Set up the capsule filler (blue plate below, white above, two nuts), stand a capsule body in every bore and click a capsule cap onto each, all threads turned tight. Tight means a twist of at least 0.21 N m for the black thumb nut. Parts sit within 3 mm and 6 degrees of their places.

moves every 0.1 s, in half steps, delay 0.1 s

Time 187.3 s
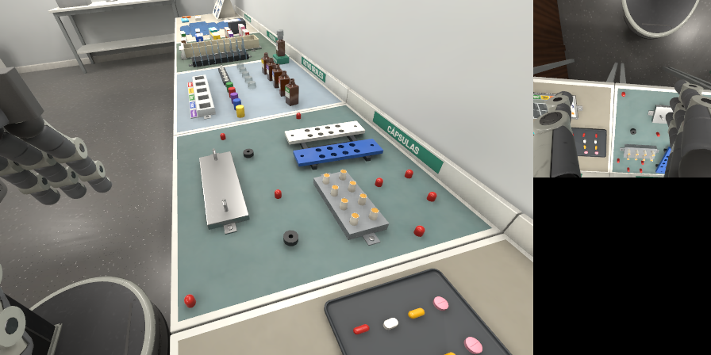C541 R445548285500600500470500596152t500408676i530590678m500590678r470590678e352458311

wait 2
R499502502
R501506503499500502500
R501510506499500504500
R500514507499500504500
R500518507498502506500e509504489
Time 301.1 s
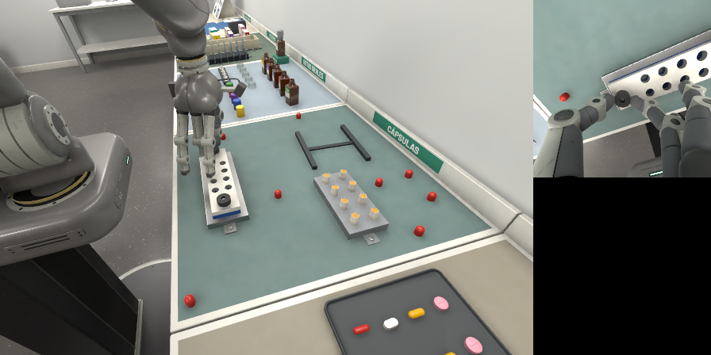C541 R461585383500600500488500401025t500475676i530595676m500524679r470594676e412454323

R500500500500396500500t500496500i500512493m500505499r500513494
R500500500500394500500i500517491r500520489
R500498500500392500500t500498500i500520487m500502499r500523486
R498498499500392500500i500516489e550534449
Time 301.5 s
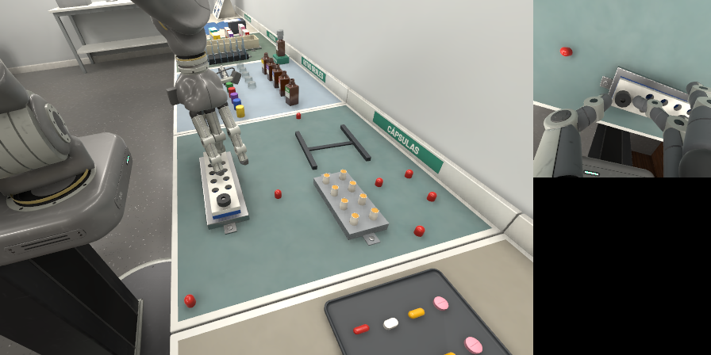C541 R461585383500600500564500423033t500471676i530609669m500528678r470609669e421460311

R500500500500394500500i500511491r500511491
R500502500500394500500i500509493
R500500500498396499500r500505496
R500500500498398499500e538536472
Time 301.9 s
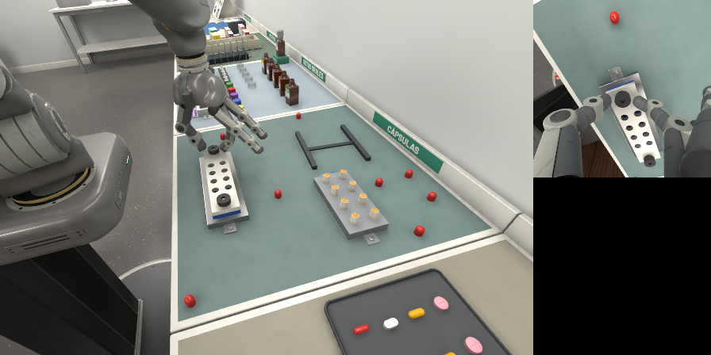C541 R461585383500600501600500496034t500471676i530623658m500528678r470622659e432467301

R500500500500400500500i500501499
R500500500500400500500
R500498500500400500500
R500500500497402501500
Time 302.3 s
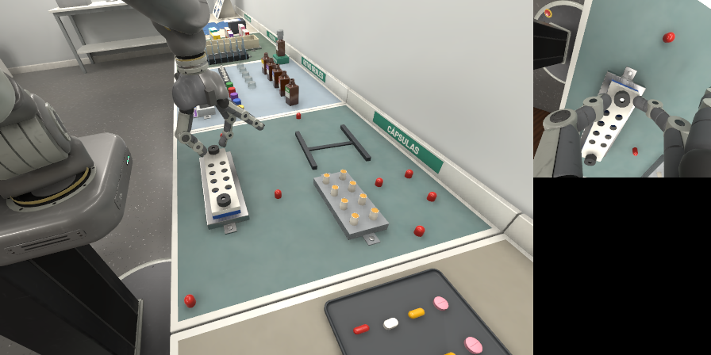C541 R461585383500600501580499560034t500471676i530624658m500528678r470625657e439475295

R500500500497404501500i500502498
R499500502500402500500e527528484
R500500500500402500500
R501500498500404500500
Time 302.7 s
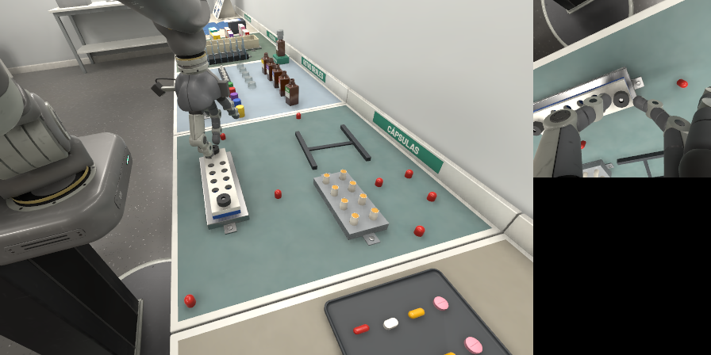C541 R460585383500600500506500600034t500471676i530623659m500528678r470625657e445481291

R500500500500404500500
R500500500500404500500e517522492
R500500500500404500500
R500500500500402500500
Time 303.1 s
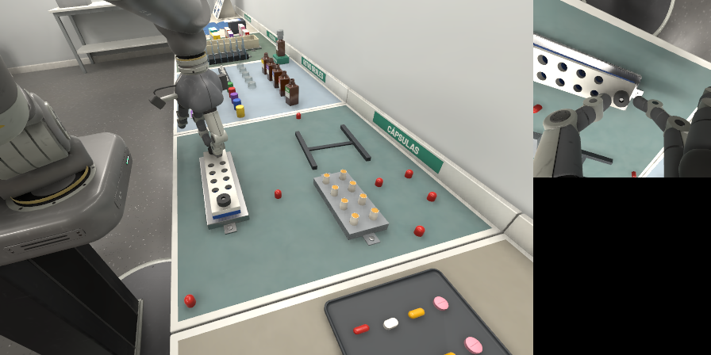C541 R461585383500600500436500577034t500471676i530623659m500528678r470625657e449486289

R500500500498402499500e515516496
R500500500498404499500
R500500500500408500500
R500500500500406500500
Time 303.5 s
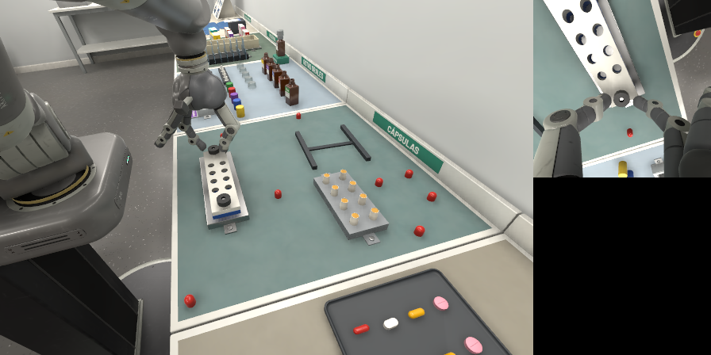C541 R461585383500600500401500512034t500471676i530623659m500528678r470625657e452490288

R500500500500404500500e512516496
R499502502500418500500
R500506500500446500500
R500506500500470500500
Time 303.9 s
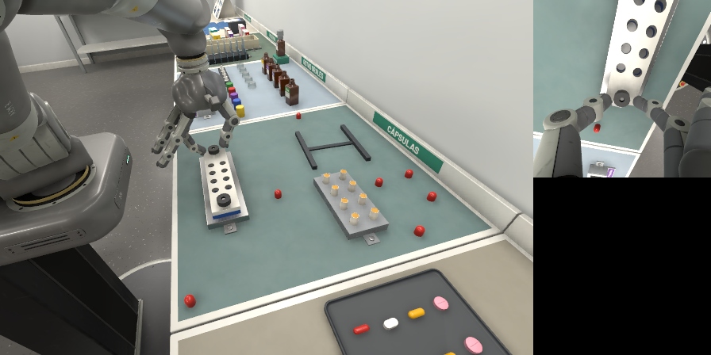C541 R461585383500600500411500453034t500471676i530623659m500528678r470625657e454493287

hold
hold
R500502500500508500500t500503500i500502498m500498500
R500502500500518500500t500511500m500489500
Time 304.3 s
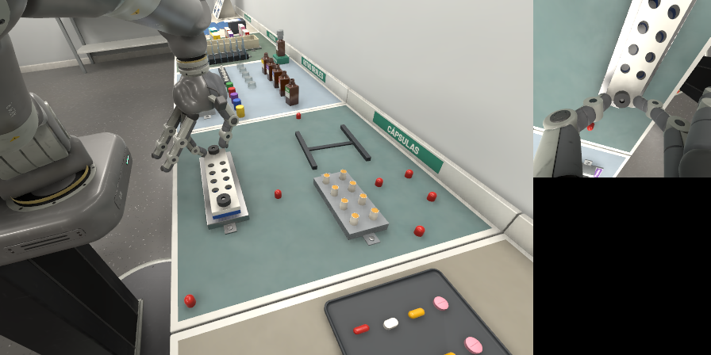C541 R461586383500600500418500443034t500471676i530623659m500528678r470625657e455493287

R500502500500534500500
R500500500500550500500t500506499i500501499m500492498r500498501e497496501
R498500499500570500500t500512495i500498501m500481492r500495504
R498500499500586500500t500521490i500495504m500468484r500493506e495492504
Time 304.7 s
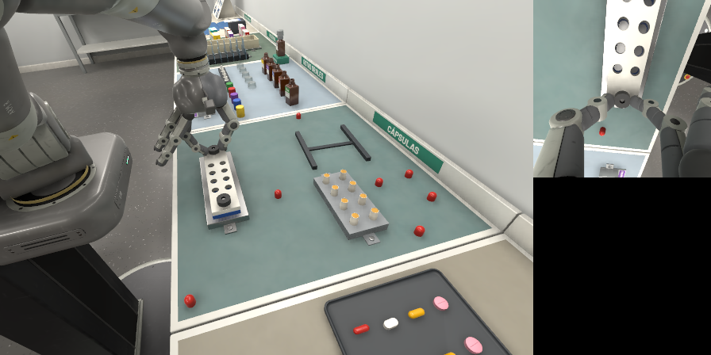C541 R461586383500600500404500471022t500477676i530621660m500522678r470623658e454492287

R500500500500592500500t500523489i500493505m500467483r500492506
R500500500500594500500t500525489i500494504m500466483r500492506
R498498499500594500500i500496503r500492506e489488505
R497500501500594500500t500524490r500492505
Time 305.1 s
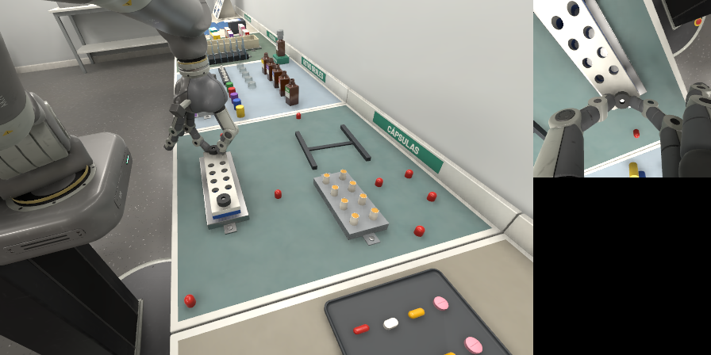C541 R461586383500600500409500541019t500478675i530608670m500520677r470614665e452490288

R497500501500596500500i500501499r500492505
R497500501500598500500r500492505e489486505
R497500501500598500500r500492505
R497500501502596501500r500492505
